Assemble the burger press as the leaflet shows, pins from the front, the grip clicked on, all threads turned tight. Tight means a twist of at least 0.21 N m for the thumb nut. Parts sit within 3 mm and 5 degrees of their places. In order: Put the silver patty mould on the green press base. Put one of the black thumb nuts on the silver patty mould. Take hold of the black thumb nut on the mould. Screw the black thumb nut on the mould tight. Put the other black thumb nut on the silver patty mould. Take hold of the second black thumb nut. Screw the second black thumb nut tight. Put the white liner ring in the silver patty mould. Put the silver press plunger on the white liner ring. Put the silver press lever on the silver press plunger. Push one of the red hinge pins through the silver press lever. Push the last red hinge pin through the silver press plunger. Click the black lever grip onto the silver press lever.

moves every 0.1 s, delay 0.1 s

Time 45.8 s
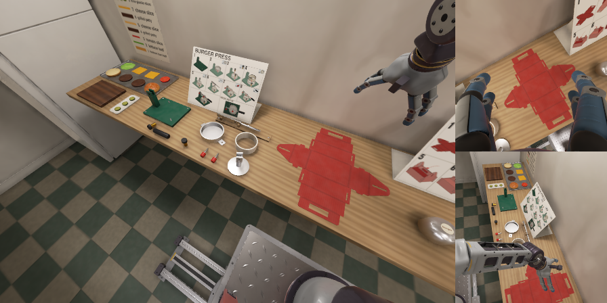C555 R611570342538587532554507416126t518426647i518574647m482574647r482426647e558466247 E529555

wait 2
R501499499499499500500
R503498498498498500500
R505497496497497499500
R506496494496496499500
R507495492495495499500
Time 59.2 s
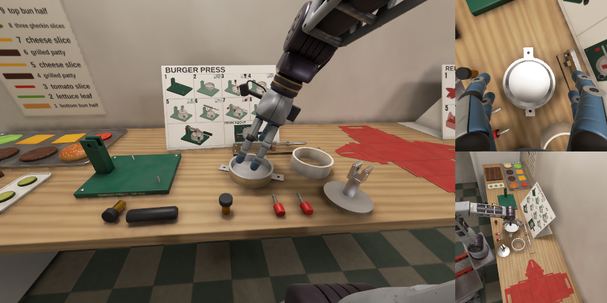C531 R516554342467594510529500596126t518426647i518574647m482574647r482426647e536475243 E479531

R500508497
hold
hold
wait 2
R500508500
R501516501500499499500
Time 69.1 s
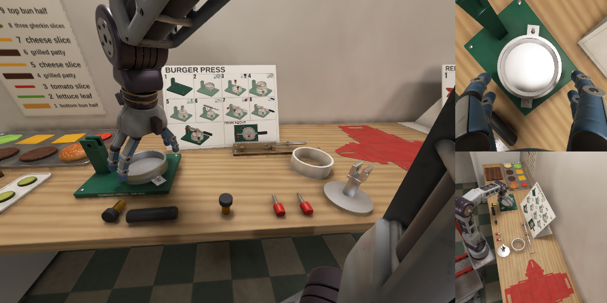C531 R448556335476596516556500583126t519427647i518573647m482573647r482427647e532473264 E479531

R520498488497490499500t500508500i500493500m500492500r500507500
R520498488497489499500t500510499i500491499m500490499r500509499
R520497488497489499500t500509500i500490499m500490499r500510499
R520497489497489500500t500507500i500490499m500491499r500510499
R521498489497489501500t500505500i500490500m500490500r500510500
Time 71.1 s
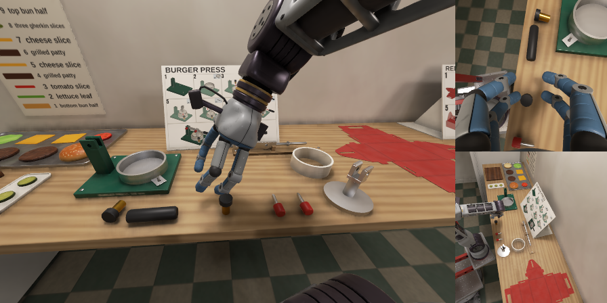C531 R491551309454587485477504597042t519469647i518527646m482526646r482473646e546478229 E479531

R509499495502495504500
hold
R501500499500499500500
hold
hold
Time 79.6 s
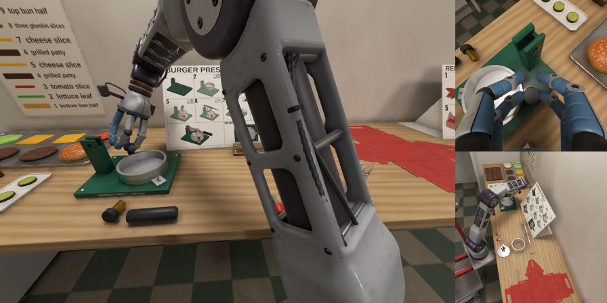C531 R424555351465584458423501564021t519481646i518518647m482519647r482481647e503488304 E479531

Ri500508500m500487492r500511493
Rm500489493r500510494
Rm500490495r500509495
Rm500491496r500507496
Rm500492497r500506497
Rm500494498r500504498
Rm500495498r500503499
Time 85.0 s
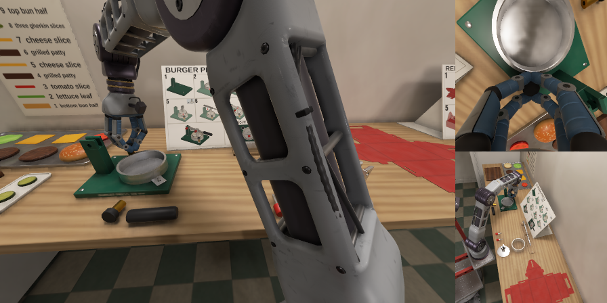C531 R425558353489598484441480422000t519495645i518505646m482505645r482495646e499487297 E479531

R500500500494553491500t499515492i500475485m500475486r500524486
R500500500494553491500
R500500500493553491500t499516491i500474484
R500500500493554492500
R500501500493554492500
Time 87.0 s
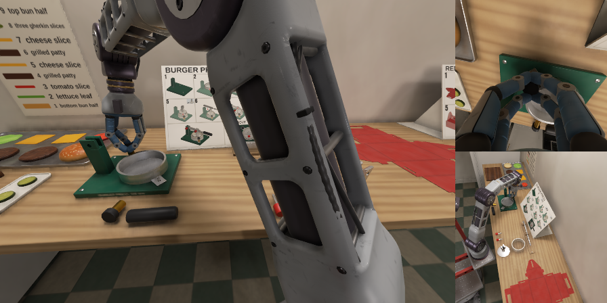C531 R425558354489598485598513514000t519495645i518504645m482505646r482495646e499486297 E479531

R499501500493553492500
R499501500495538494500
R499501500497517497500
R499501500498504500500t499518489i500471482m500471481r500528481
Rt499506496i500488493m500488492r500512492
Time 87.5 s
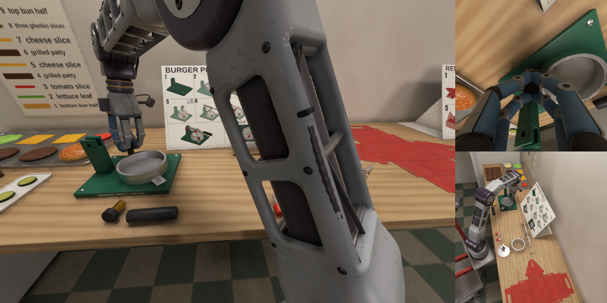C531 R425558353489598485583500444000t519495645i518504645m482505646r482495646e499487297 E479531

Rt499493501i500506500m500505500r500494499
Rt499491502i500511502m500510501r500490501
Rt499492502i500512502r500489501
R500501500t499494501i500513503m500509501r500490501
Rt500498500i500509502m500504500r500496500
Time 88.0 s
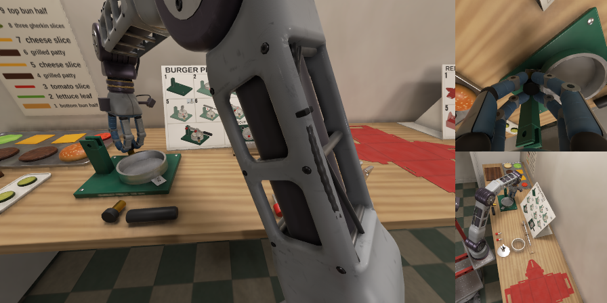C531 R425558354489598484582500443009t519487646i518511645m482513646r482487646e499487297 E479531

R500500500500500500500i500502501m500501500r500501500
R500500500i500498500m500499500r500502500
Ri500496499
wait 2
R501499500
R501498500500496501500
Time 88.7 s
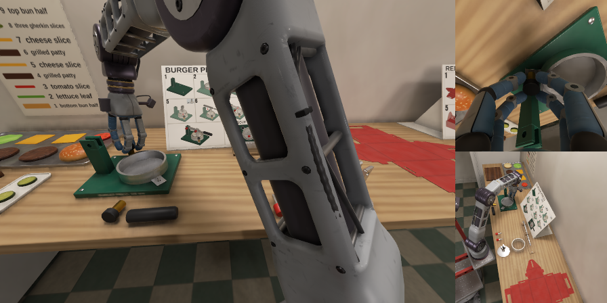C531 R425558353489598484583500444015t518485646i518515646m482515646r482485646e499487297 E479531

R501499500503477504500
R500500500505457507500
R500500500506446508500
R500500500506444509500
R500500500506443509500
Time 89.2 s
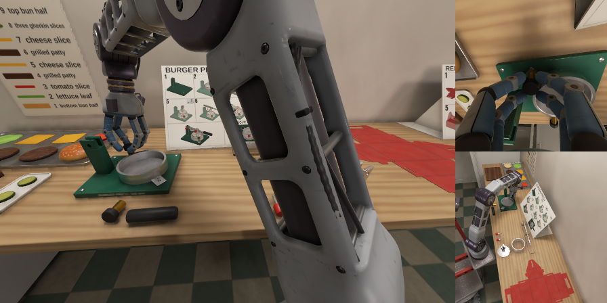C531 R426558353489598484599511502015t518485646i518515646m482515646r482485646e499487297 E479531

R500500500507443510500
R500500500507443510500
R500500500506444509500
R500500500506444509500
R500500500506443509500
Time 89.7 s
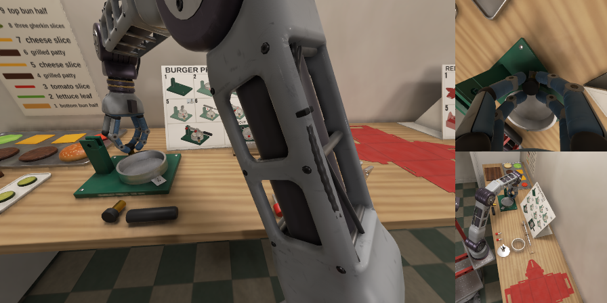C531 R425558354489598484547519586015t518485646i518515646m482515646r482485646e499487297 E479531

R500500500507443509500
R500501500507443509500
R500499500506443510500
R500500500506444509500
R500500500506444509500
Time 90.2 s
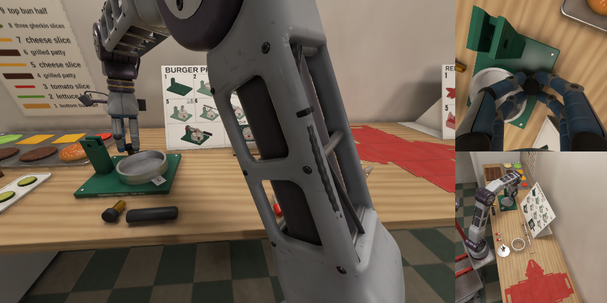C531 R426558354489598484447508585015t518485646i518515646m482515646r482485646e500487297 E479531

R500500500506443509500
R500500501506443509500
R500500500506443509500
R500500500506443509500
R500500500507444510500
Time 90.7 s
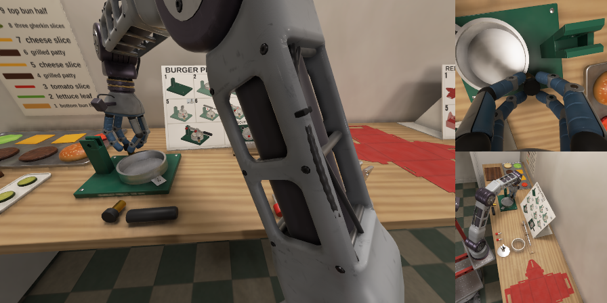C531 R426558354489598484401489499015t518485646i518515646m482515646r482485646e499487297 E479531

R500500500507444510500
R500500500506443509500
R500500500506443509500
R500500500507443509500
R500500500507444509500
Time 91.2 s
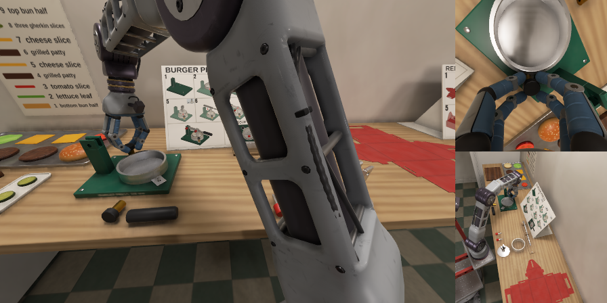C531 R426558353489598484453480414015t518485646i518515646m482515646r482485646e499487297 E479531

R500500500506444509500t500501500i500499500m500499500r500501500
R500500500506443509500t500505500i500496500m500495500r500505500
R500500500506447509500
R500500499504466506500t500505500i500496500m500495500r500505500
R500500500t500505500i500496500m500495500r500505500
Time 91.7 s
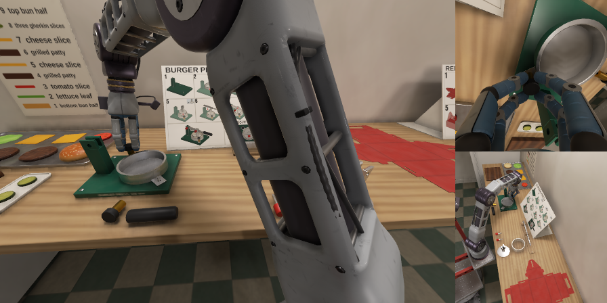C531 R426558354489598484547491412007t519489646i518512646m482511647r482488647e499487297 E479531

R500500500t500505500i500496500m500495500r500505500
R500500500500504499500t500505500i500496500m500494500r500500499
R500500500498522496500t500505497i500493497m500492496r500508496
R500501500495543493500t500515492i500480489m500478488r500522488
R500501500493554491500t499525485i500467479m500465477r500536478
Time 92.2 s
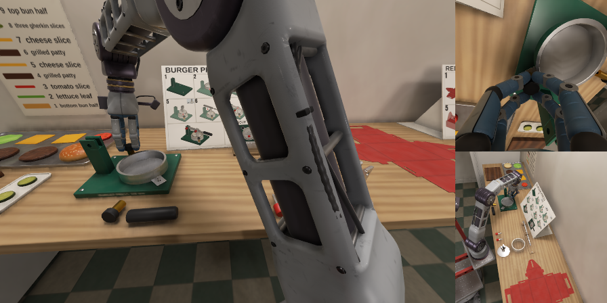C531 R425558354489598484532489406000t519493646i518508646m482508647r482492646e499487297 E479531

R500500500493557491500t499525485i500465477m500463475r500536476
R501499500494557491500m500465476r500534477
R501499500494557491500
R500499500493557491500i500467477r500533478
R500499500493557490500
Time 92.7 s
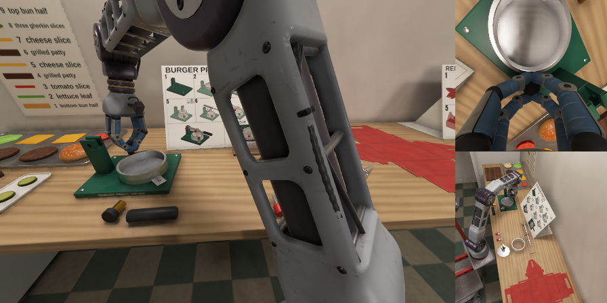C531 R425558354488598484435481427000t519496645i518505645m482506646r482496644e500486297 E479531

R500499500493556490500t499521487i500470480m500468479r500530481
R500500500493556491500t499517491i500476486m500474485r500523487
R500500500493557491500
R500500500493557491500i500475485r500524486
R500501500493557491500t499518490m500473484
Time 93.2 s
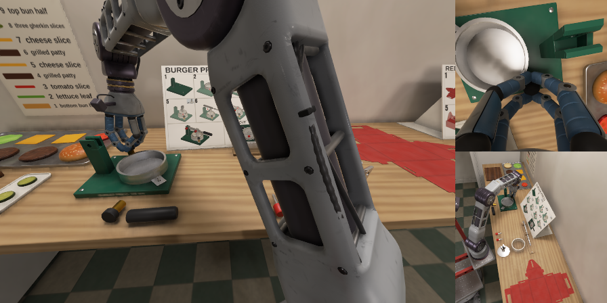C531 R425558354489598485402492520000t519496646i518506646m482506646r482496644e500486297 E479531

R500501500492557491500t499519488i500473482m500471482r500527484
R500501500492557491500t499520488i500471481m500469481r500528483
R500501500492557491500t499523486i500468478m500467478r500531480
R500501500493557491500t499524484i500466476m500465476r500533477
R500501500493557491500
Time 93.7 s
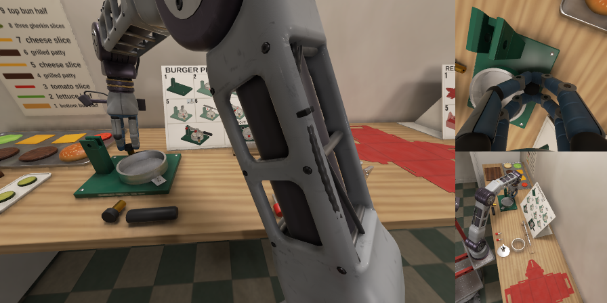C531 R425558353489598485467511594000t519496646i518506646m482505645r482496645e499487297 E479531

R500500500493556491500t499524485i500467477
R500500500493556491500
R500500500493557491500
R501500500493557491500
R500500499493557490500
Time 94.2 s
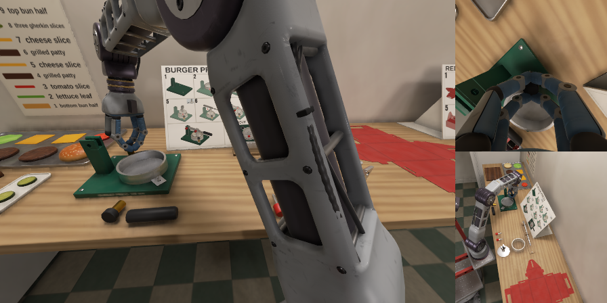C531 R425558354488598485564519574000t519496646i518505644m482505646r482495646e500487297 E479531

R500500499492557490500i500468479
R500500499492557490500i500469480r500535475
R500500499491557490500
R499500499491556491500
R499500499491553492500
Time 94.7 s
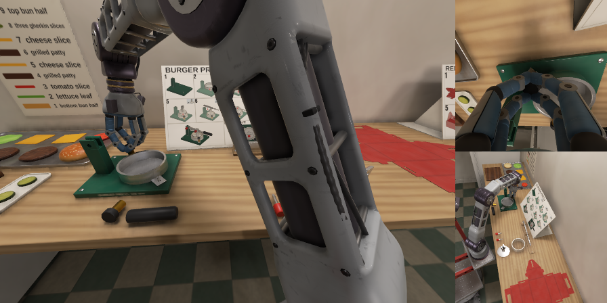C531 R426558354488598487598509481000t519496646i518504643m482505647r482494647e500486296 E479531

R499500500493534495500
R499500500495513498500t499523485i500470482m500466475
Rt499516490i500477487m500475483r500525483
Rt499501498i500495498m500494495r500506495
Rt499490501i500508502m500508500r500492500
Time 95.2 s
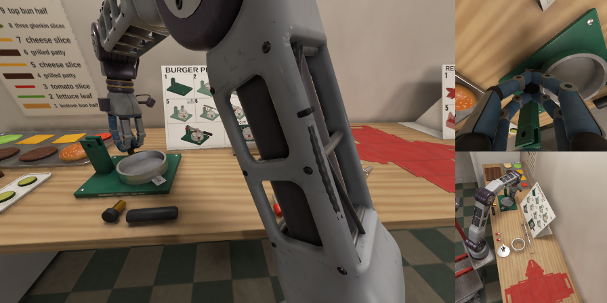C531 R425558353489598485583501444000t520496645i518505644m482505646r482495646e499486297 E479531

Rt499490502i500510503m500509501r500490501
Ri500511503m500509501r500489501
Rt499496501i500510503m500507501r500491501
Rt500499500i500504501m500503500r500497500
Ri500499500m500500499r500501500
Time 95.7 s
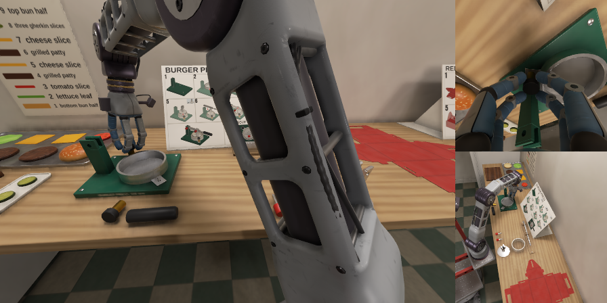C531 R425558354489598484583500444016t518485647i518517647m482516647r482483647e499487297 E479531

Rm500499500
Rm500499500r500502500
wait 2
R500500500502478504500
R500500500505455507500
R500500500507444509500
R500500500507444509500
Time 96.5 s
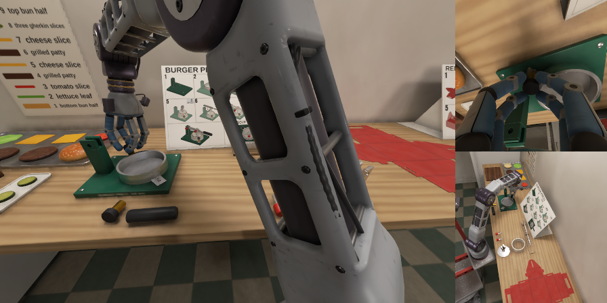C531 R425558354489598484598508482014t519485647i518515647m482515647r482485646e499487297 E479531

R501500500506444509500
R500500500506443509500
R500500500506443510500
R500500500506443510500
R500500500506444509500
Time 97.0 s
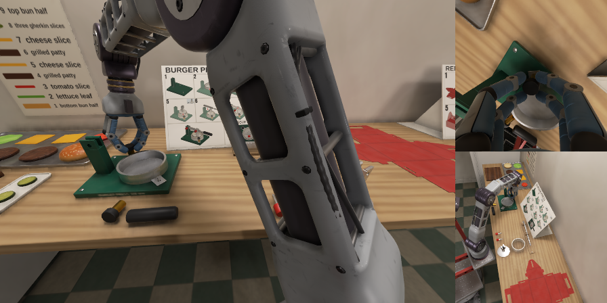C531 R426558353489598484563520575014t519485647i518515647m482515647r482485646e499487297 E479531

R500500500507444509500
R500500500507443509500
R500500500506443509500
R500500500506444509500
R500500500506444510500
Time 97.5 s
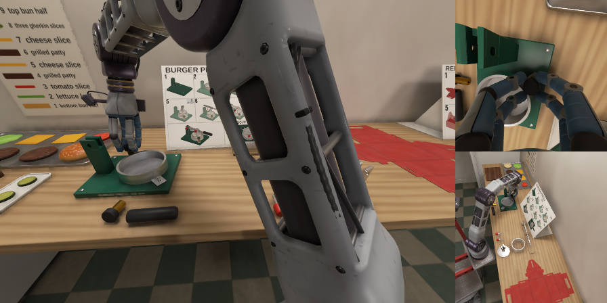C531 R425558354489598484466512593014t519485647i518515647m482515647r482485646e499487297 E479531

R500500500506443510500
R500500500506443509500
R500500500507444509500
R500500500507444509500
R500500500507443509500
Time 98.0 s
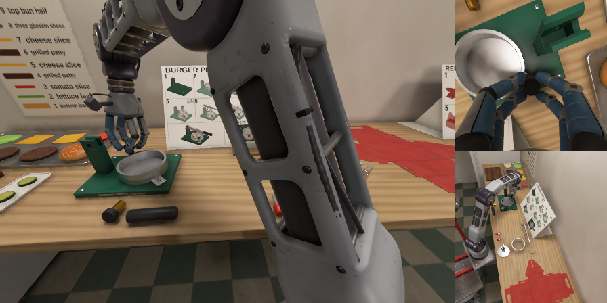C531 R426558353489598484402492520014t519485647i518515647m482515647r482485646e499487297 E479531

R500500500506443509500
R500500500506443509500
R500500500506444509500
R500500500507444509500
R500500500507443509500
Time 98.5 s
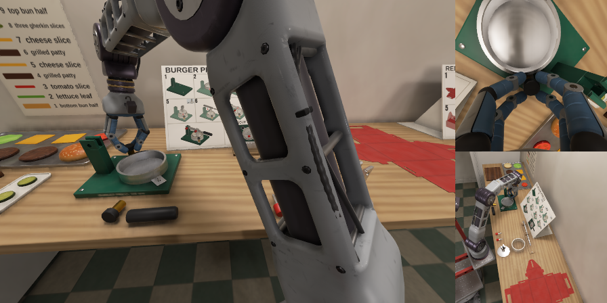C531 R426558354489598484435481427014t519485647i518515647m482515647r482485646e499487297 E479531

R500500500506443509500
R500500500506443509500t500502500i500498500m500498500r500501500
R500500500506444509500t500505500i500494500m500495500r500505500
R500500500506447509500t500505500m500495500
R500500500504466506500t500505500i500494500m500495500r500505500
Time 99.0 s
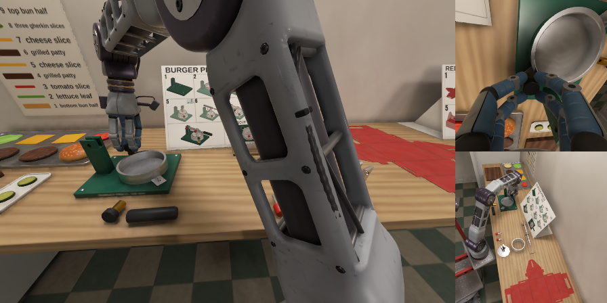C531 R426558354489598484532488406008t519488647i518512647m482512647r482487647e499487297 E479531

Rt500505500i500494500m500495500r500505500
R500500500500498500500t500505500i500494500m500494500r500505500
R500500500499503499500t500505499i500499499r500506499
R500501500497523496500t500506497i500490495m500491496r500509496
R500501500495544493500t499517491i500475486m500476486r500524487
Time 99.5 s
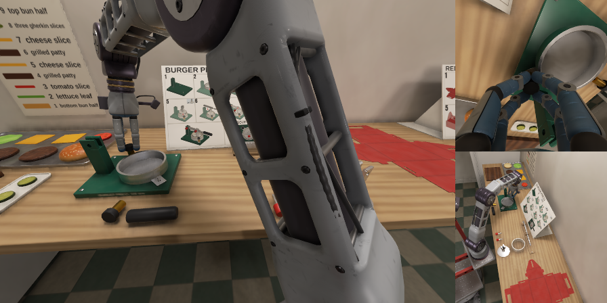C531 R426558354489598484546490412000t519493648i518508648m482509648r482491648e499487297 E479531

R500500500494554491500t499525485i500464477m500464476r500535478
R500500500494556491500t499527484i500462474m500463474r500536476
R500499500494557491500t499526484r500534476
R500499500494557491500
R501499500493557491500t499523486i500466477m500467478r500530480
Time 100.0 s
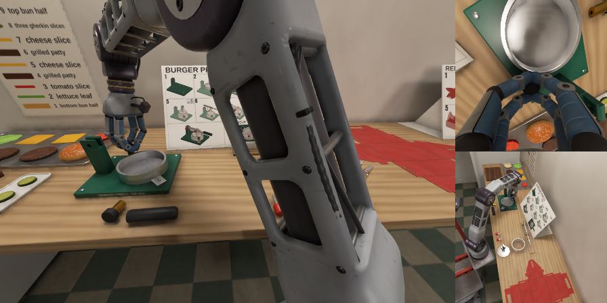C531 R425558354488598484451481415000t519496646i518505647m482506646r482496645e499487297 E479531

R500499500493557491500t499522487i500468479m500469480r500528482
R500500500493557490500t499519489i500471482m500472483r500525485
R500500500493556490500t499518490i500472483m500473484r500524486
R500500500493556491500
R500500500493557491500
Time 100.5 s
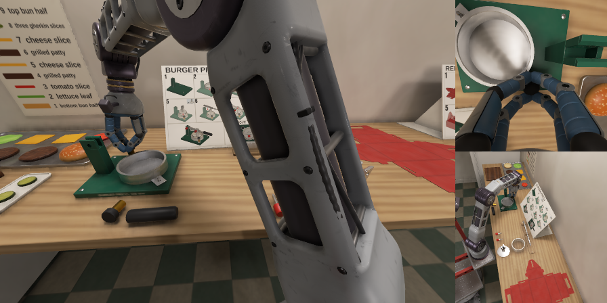C531 R425558354489598485401488500000t519495646i518505647m482506646r482496645e500486297 E479531

R500501500492557491500t499519489i500471482
R500501500492557491500m500472483r500525485
R500501500492557491500t499520489i500470481
R500500500493557491500t499522487i500467478m500469480r500529482
R500500500493557491500t499524485i500464475m500466478r500532479
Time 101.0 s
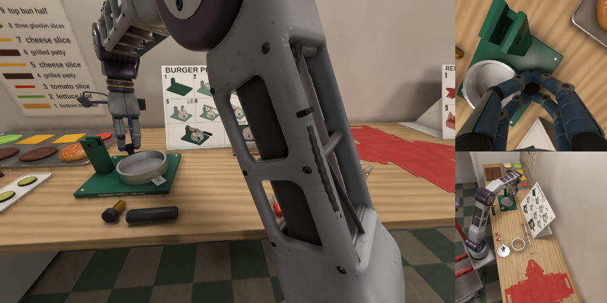C531 R425558354489598485448508585000t519495646i518505647m482505646r482495645e499487297 E479531

R500500500493557491500t499526484i500463473m500465476r500534477
R500500500493557491500
R500500500493557491500
R500500500493556491500r500534476
R500500500493556491500i500464474
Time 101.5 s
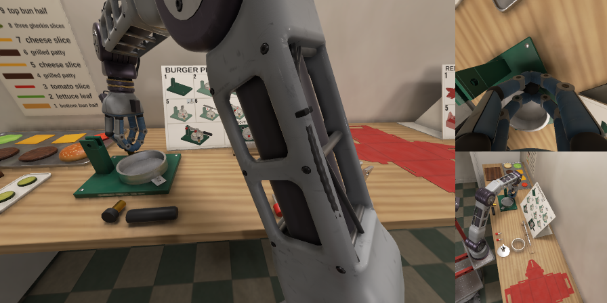C531 R425558354489598484548519586000t519495646i518504646m482505646r482495646e499487297 E479531

R500500500494557491500m500465475
R500500500494557490500
R500501500493557490500
R500501500492557491500
R500501500493557491500
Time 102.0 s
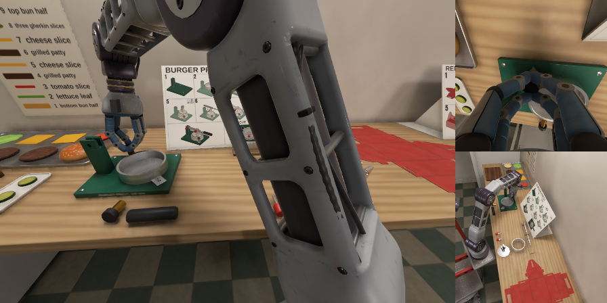C531 R426558354489598485599512501000t519495646i518504646m482505646r482495646e500486297 E479531

R500501500493553491500
R500501500495534495500
R500501500497513498500t499525484i500465475r500533476
Rt499518489i500474483m500474483r500524484
Rt499502496i500494495m500494495r500506495
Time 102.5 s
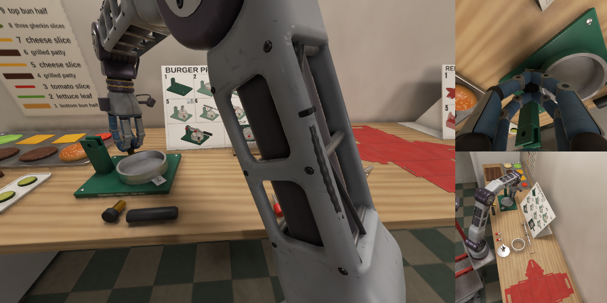C531 R426558353489598485582500443000t520495646i518504646m482505646r482495646e500486296 E479531

Rt499491500i500509500m500508500r500492500
Rt499491501i500510501m500510501r500490501
R500500501t499492502i500512503r500489502
Ri500510502m500506501r500491501
Ri500504501m500502500r500496500
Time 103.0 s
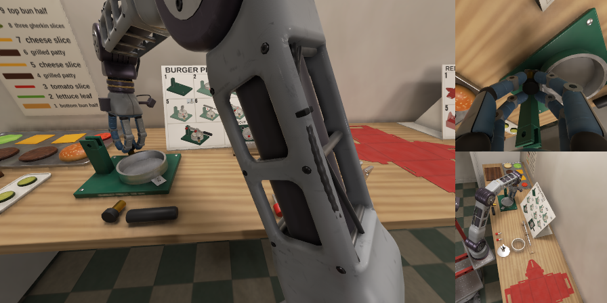C531 R426558354489598484583500444013t518485646i518515646m482514647r482485647e499487297 E479531

Ri500499500r500501500
Ri500498500
Rt500501500
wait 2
R500500500503478504500
R500500500505455508500
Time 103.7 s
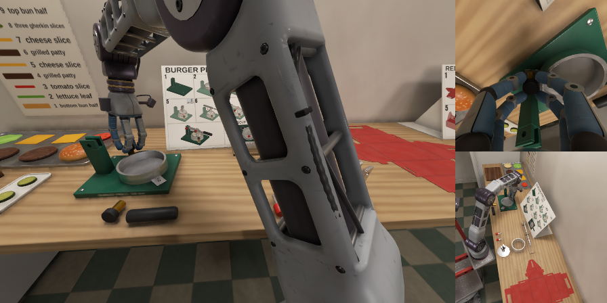C531 R426558354489598484584501446014t518485647i518515647m482515646r482485647e499487297 E479531

R500500500506444509500
R500500500506443509500
R500500500507443509500
R500500500507444509500
R500500500506444509500
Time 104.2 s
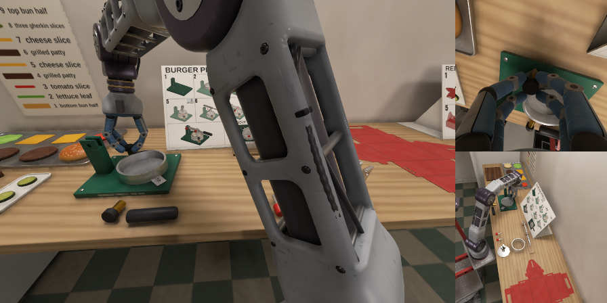C531 R426558354489598484589517542014t518485647i518515647m482515646r482485647e499487297 E479531

R500500500506443509500
R500500500506443510500
R500500499506443510500
R500500500506444509500
R500500500507444509500
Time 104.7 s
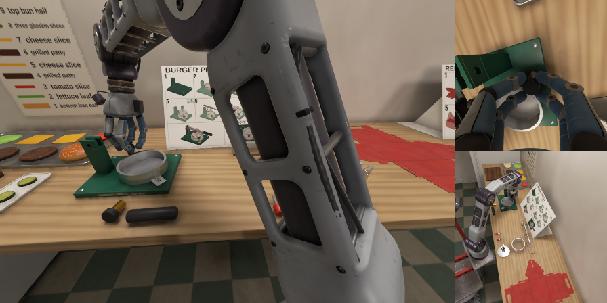C531 R426558353489598484507517598014t518485647i518515647m482515646r482485647e499487297 E479531

R500500500507443509500
R500500500506443509500
R500500500506443509500
R500500500506443509500
R500500500506444509500
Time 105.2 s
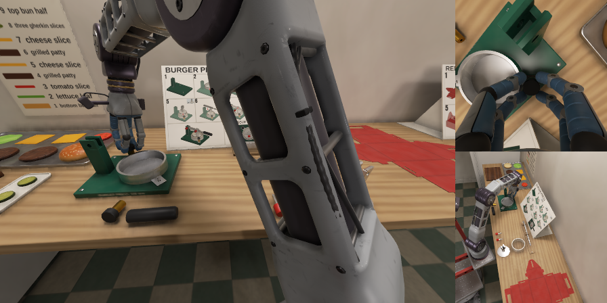C531 R426558353489598484418500557014t518485647i518515647m482515646r482485647e499487297 E479531

R500500500506444509500
R500500500506443510500
R500500500506443510500
R500500500507443509500
R500500500507444509500
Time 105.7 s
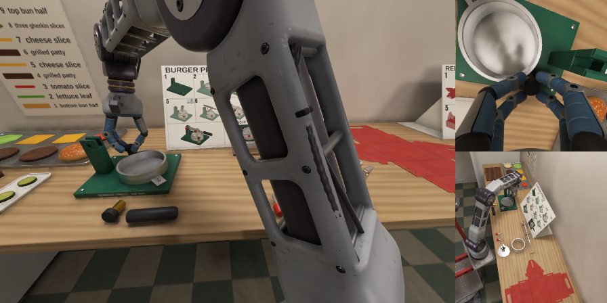C531 R426558353488598484410483459014t518485647i518515647m482515646r482485647e499487297 E479531

R500500500507444509500
R500500500506443509500
R500500500506443509500
R500500500506443509500t500502500i500498500m500499500r500502500
R500500500507444510500t500505500i500495500m500495500r500505500
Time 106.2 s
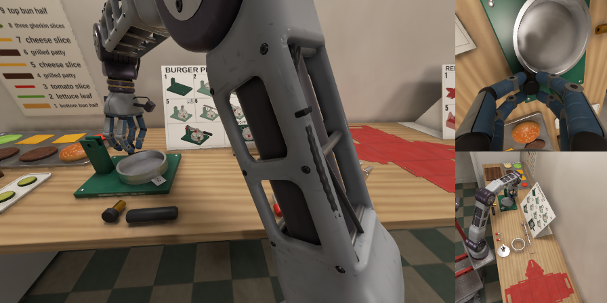C531 R426558353489598484492483402014t518486647i518515647m482515646r482485647e499487297 E479531

R500500500506447509500t500505500i500495500r500505500
R500500500504466505500t500505500i500495500m500495500r500505500
R500500500502487502500t500499500i500495500m500495500r500506500
Ri500495500m500501500r500501500
R500500500499504500500t500505498i500493497m500493497r500508497
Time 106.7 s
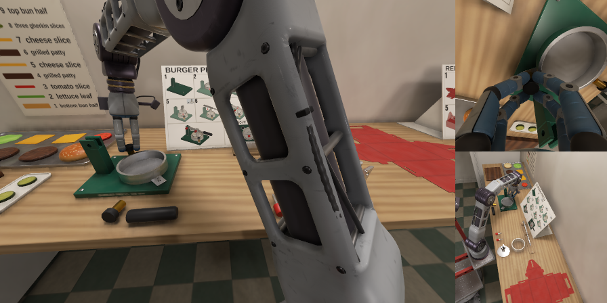C531 R426558353489598484551492414003t519490647i518509647m482510647r482490648e499487297 E479531

R500500500497523496500t500515494i500482490m500482491r500519490
R500500500495543493500t500521490i500474484m500473485r500528484
R500500500494554491500t500519490i500474484m500473484r500528483
R500499500494556491500t499520488i500471481m500472482r500529481
R500499500493557491500t499522487i500468479m500469480r500531479
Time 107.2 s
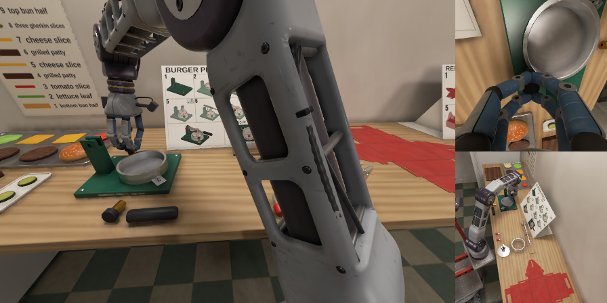C531 R425558353489598484491483402000t519495645i518506645m482506645r482495645e499487297 E479531

R501499500493557491500t499523486i500467477m500468479r500532478
R501499500493557490500t499518490i500474484m500475485r500525485
R501499500493557490500t499517490i500474484m500476486r500524486
R500499500493557490500t499519488i500471481m500473483r500527483
R501499500493556491500t499522486i500468478m500470480r500530480
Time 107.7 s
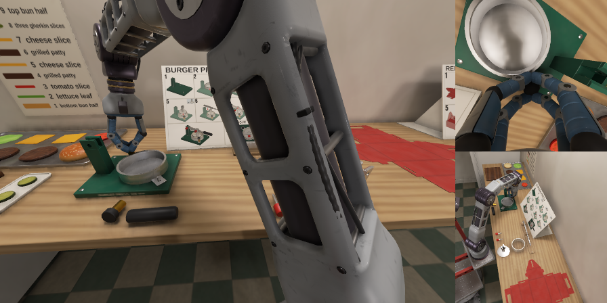C531 R425558354488598485410483460000t519496645i518506646m482505644r482495644e500487297 E479531

R501500500493556491500t499523485i500467476m500468479r500532478
R500499500492557491500t499521488i500470480m500471482r500529482
R500499500492557490500t499523486i500467477m500468479r500531479
R500499500492557491500t499520488i500470480m500471482r500528482
R500499500493557491500t499517490i500474484m500476486r500524486
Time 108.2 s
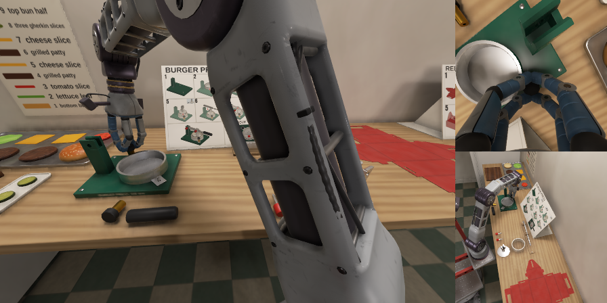C531 R425558353489598485418500558000t519496645i518506646m482505644r482496644e500486297 E479531

R500499500493557491500t499519488i500471481m500473483r500527483
R500499500493557491500t499522487i500468478m500470481r500530480
R500499500493557491500t499523485i500466476m500468479r500532478
R500499500493556491500
R501499500493556491500t499518490i500474484m500475486r500526485
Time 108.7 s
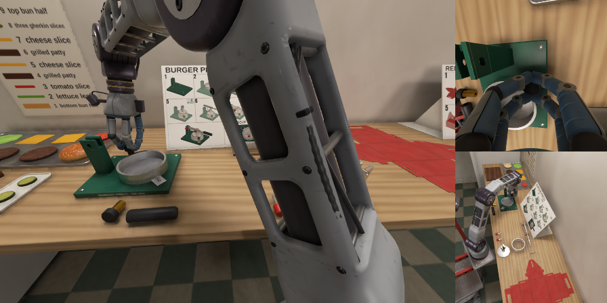C531 R425558353489598484508516598000t519496645i518505645m482505644r482495645e499487297 E479531

R501499500493557491500t499516491i500476486m500478487r500523486
R501499500493557491500m500477487r500524486
R500499500493557490500t499519489i500473484m500474483r500527482
R500499499492557490500t499522487i500471482m500471480r500531479
R500499499492557490500t499524485i500468479m500467477r500534476
